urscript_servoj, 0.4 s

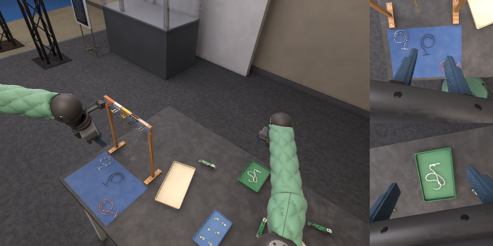R joints 99 17 -101 39 -84 77 -158, 1135 -211 198, 26 0 -97, 0 -100 0, 106. L joints -23 120 40 129 102 -70 38, 618 313 331, 35 -2 -94, -32 -94 -10, 43. Torso joints 572. Camera 328 -248 962, 62 40 -68, 59 -80 7
servoj([1.7209, 0.2947, -1.7594, 0.6863, -1.4689, 1.3402, -2.7507]) # right
rq_move(10) # right
servoj([-0.4031, 2.1028, 0.7029, 2.2581, 1.7877, -1.2155, 0.6645]) # left
rq_move(156) # left
set_torso([0.572])

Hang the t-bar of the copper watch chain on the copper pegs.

servoj([1.7225, 0.2947, -1.7594, 0.6865, -1.4691, 1.3412, -2.7505]) # right
servoj([-0.5260, 2.1550, 0.6946, 2.3507, 1.7683, -1.1635, 0.5199]) # left
set_torso([0.571])
